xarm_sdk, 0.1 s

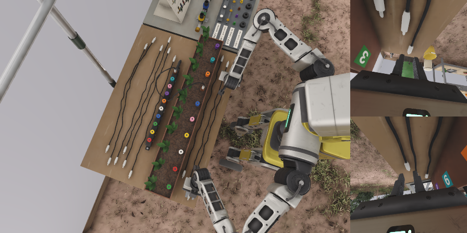R 335 -261 45, 0 -58 -82, 100 0 0, 24. L 337 439 46, 0 57 -82, -100 0 0, 24. Base. Camera 472 284 1135, 7 -19 -98, -94 -33 0
right.set_servo_cartesian([335.3, -261.1, 45.2, -180.0, 35.1, 90.1])
right.set_gripper_position(184)
left.set_servo_cartesian([336.9, 438.6, 45.7, -179.9, 35.0, -89.9])
left.set_gripper_position(189)
base.move(0.0, 0.0, 0.0)

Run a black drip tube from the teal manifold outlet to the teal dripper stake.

right.set_servo_cartesian([335.3, -261.1, 41.7, -180.0, 35.1, 90.1])
left.set_servo_cartesian([336.9, 438.6, 42.5, -179.9, 35.0, -89.9])
